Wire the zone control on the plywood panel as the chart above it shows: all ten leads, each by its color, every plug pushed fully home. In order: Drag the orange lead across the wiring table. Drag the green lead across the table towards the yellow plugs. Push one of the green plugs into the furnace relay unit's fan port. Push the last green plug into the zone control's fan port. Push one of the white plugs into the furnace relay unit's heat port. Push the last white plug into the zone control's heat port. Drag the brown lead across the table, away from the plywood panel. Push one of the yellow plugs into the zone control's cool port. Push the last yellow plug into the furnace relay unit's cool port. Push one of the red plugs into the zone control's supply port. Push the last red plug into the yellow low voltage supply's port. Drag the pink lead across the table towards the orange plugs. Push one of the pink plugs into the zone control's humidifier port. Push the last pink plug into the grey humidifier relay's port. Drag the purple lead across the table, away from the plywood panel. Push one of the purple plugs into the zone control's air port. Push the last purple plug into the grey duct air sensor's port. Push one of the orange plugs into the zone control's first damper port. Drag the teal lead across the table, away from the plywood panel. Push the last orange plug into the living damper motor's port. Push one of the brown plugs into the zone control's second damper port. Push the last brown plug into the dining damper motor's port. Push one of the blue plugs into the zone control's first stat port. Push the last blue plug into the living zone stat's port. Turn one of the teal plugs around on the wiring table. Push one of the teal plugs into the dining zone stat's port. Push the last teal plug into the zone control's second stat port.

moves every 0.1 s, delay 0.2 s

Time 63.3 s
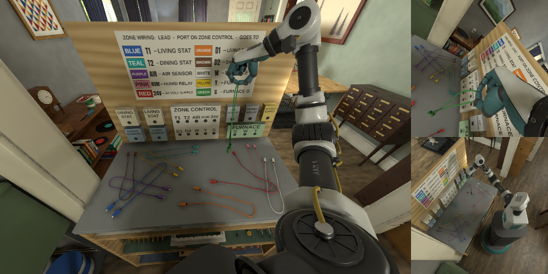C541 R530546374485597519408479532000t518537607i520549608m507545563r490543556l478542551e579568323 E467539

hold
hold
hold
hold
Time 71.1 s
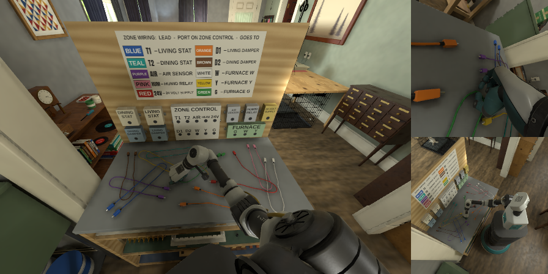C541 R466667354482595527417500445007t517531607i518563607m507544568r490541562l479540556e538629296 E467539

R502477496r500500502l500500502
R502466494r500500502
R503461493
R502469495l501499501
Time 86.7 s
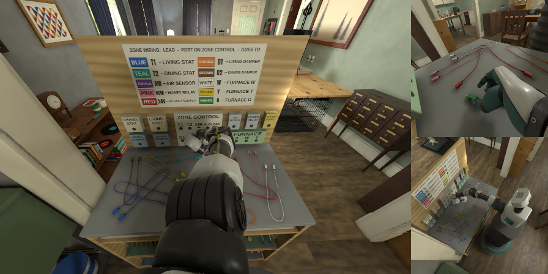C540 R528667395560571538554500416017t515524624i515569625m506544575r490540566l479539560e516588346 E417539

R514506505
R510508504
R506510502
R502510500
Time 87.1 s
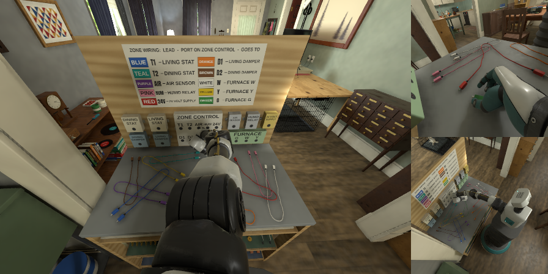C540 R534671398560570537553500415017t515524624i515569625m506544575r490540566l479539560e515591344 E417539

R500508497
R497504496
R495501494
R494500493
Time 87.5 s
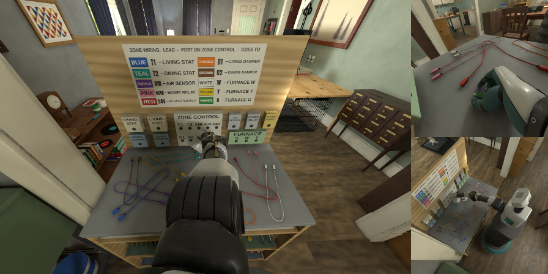C540 R536675399561570538553500415017t516525624i516569625m506544575r490540566l479539560e510596343 E417539

R492500493i499501500
R492500495t497500500i498501500
R491500496500500501500
R493500498t496499500i498501500
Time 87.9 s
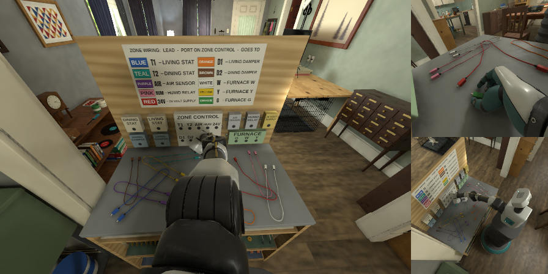C540 R534675398561570538553500415016t517525624i516569625m506544575r490540566l479539560e510596343 E417539

R495500499i498501500
R497500499
Rt496498500
hold
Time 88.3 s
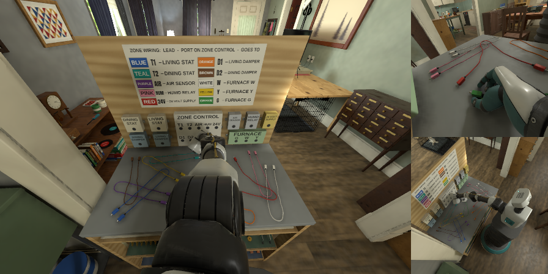C540 R532675398561570538553500415017t516525624i515570626m506544575r490540566l479539560e509597343 E417539

R497500498
Rt496497501i498499500
Rt496497500
Ri498498499
Rt496496500i499498499
hold
Ri499498500
hold
R498500498500499501500
Ri500498500
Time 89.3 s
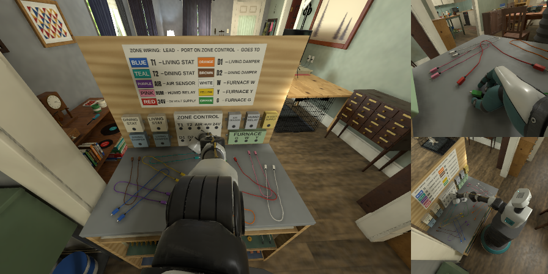C540 R532675399561570538553500415017t515525624i514570625m507544575r490540566l479539560e508597343 E417539

hold
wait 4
Rt498504500i500494500
Rt499504500
Rt500505500i501493500
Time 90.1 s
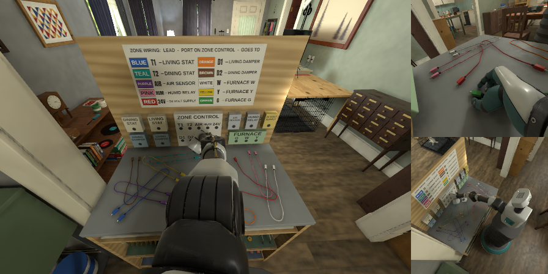C540 R532675399560570538553500415017t515524624i515570626m507544575r490540566l479539560e509596343 E417539

Rt500505500i501493500
Rt499505500i500492499
Rt499505500i500492499
Rt499505499i500492499
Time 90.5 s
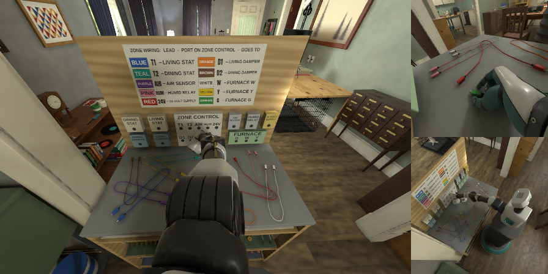C540 R532675399560570538553500415011t516528625i516565626m507544575r490540566l479539560e509596343 E417539

Rt498506500
Ri500494500
Rt499507498i501492498m500500499l500500499
Rt500514495i503485494m500500497r500500497l501500497
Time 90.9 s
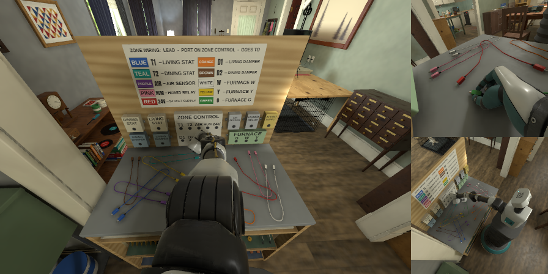C540 R532675398560570538553500415003t516532625i516558626m507544575r490540566l479539560e509596343 E417539

Rt501520492i504479490
R499496498i503481491m500500497r500500497l501501497
R499489498t500521492i503479491m500500497r500500497l501500497
R496482498501500499500m500500497r500500497l500500498
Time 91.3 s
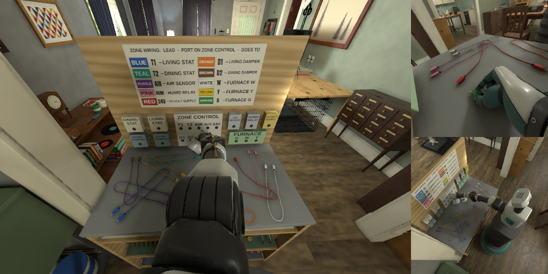C540 R532675399560570538554500416001t517534625i517556626m507544572r490540564l479539557e509596343 E417539

R492476498501498499500t500515495i503485494m500500497r500500497l500500498
R482476496500494499500t500510497i502489496m500500497r500500497l500500498
R471480495499487500500m500500497l500501498
R463485497499483501500t500510497m500500497r500501498l500501498
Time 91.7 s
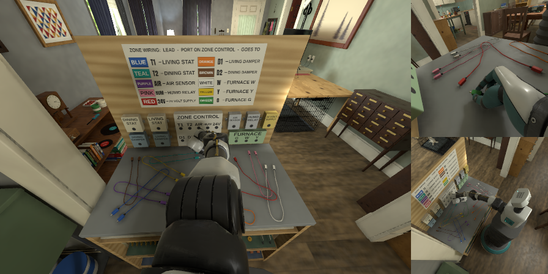C540 R530670398560570539554500416001t516534624i516557626m507544569r490540560l479539554e513592344 E417539

R460490501499481503500t500511497i502488496m500500497
R460493505498481505500t500513496i502486495l500501499
R462496507498480506500t500512496i502488496m500501498r499501499l500501499
R462496508498480507500t501511497i502489497
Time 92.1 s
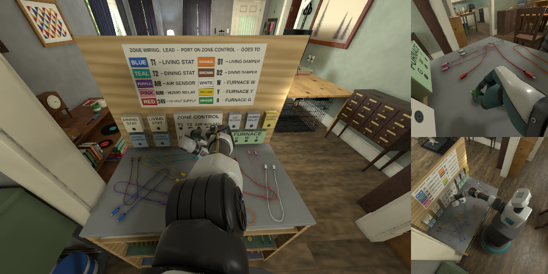C540 R518665399550571549570500428002t516534625i516557626m507544565r491541557l479541552e515586346 E417539

R463496508498480507500r499501499
R462496507498481507500t501510497r500502499
R463496506498481507500
R465496505499482506500
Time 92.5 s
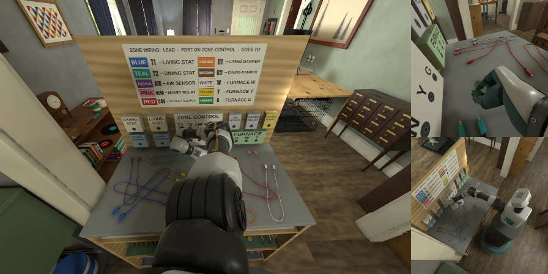C540 R503665402530576558586505449002t516534624i516557626m507545563r490541556l478542551e514583348 E417539

R469496503499484506500
R477496501499488504500
R488496500
hold
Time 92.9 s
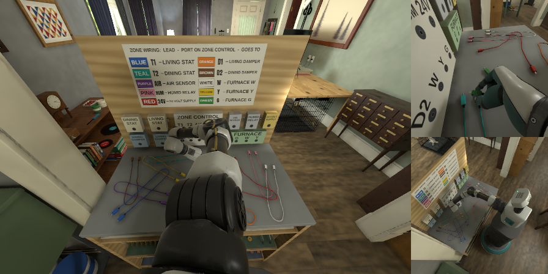C540 R489664405510579561595512470002t516534625i517557626m507545563r490543556l478542551e513581349 E417539

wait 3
R500498499
R500499499
hold
R500499499
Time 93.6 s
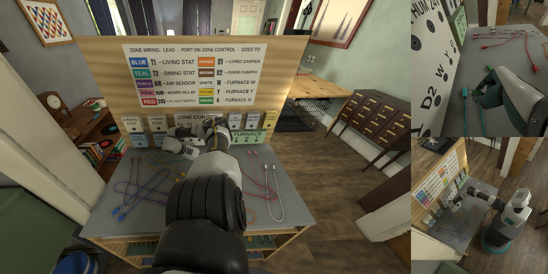C540 R485664405505579561596513475002t516534625i517557626m507545563r490543556l478542551e513580349 E417539

hold
R500498499
hold
Rt502510497i501489496
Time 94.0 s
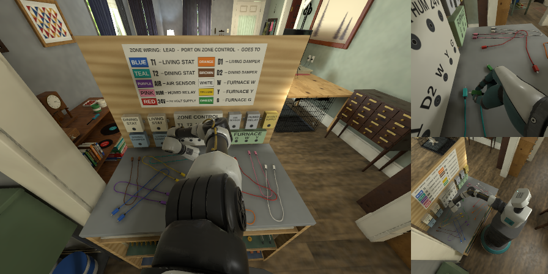C540 R486664405505579561596513475002t516534625i517557626m507545563r490543556l478542551e513581349 E417539

B500500498
B502501489
B505503477
B507504464
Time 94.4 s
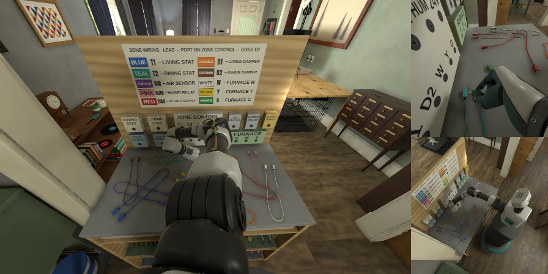C540 R486664405505579561596513475002t516533625i516556626m507545563r490543556l478542551e513581349 E417539

B509505453
B511506442
B513507433
B514508426
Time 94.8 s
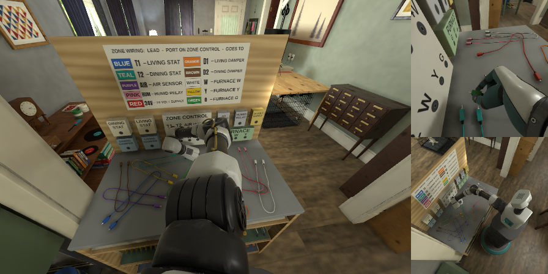C540 R485664405505579561596513475002t516533625i516556626m507545563r490543556l478542551e511580349 E417539

B515508422
B515508418
B515508420
B515508421
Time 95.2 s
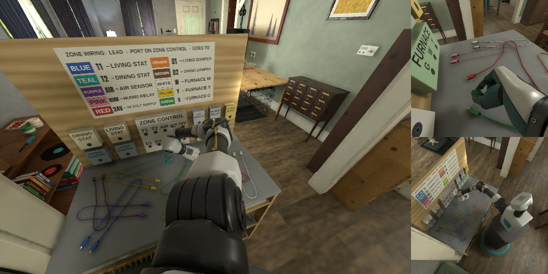C540 R486664405505579561596513475002t517533625i516556626m507545563r490543556l478542551e510581349 E417539

B514508425
B513507430
B512506438
B510505448
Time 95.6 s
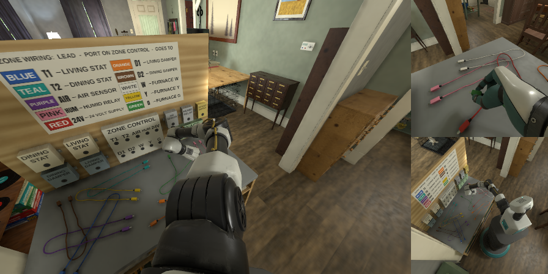C540 R486664405505579561596513475002t517533625i516556626m507545563r490543556l478542551e510581349 E417539

B508504459
B505503470
B503502483
hold
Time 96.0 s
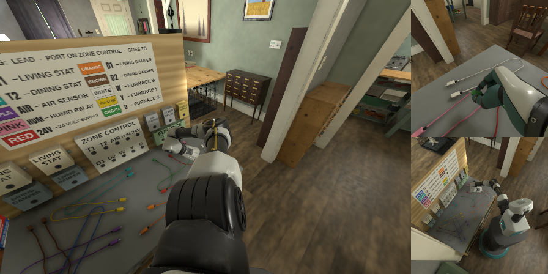C540 R486664406505579561596513475002t517533625i516556626m507545563r490543556l478542551e512581349 E417539

hold
hold
hold
hold
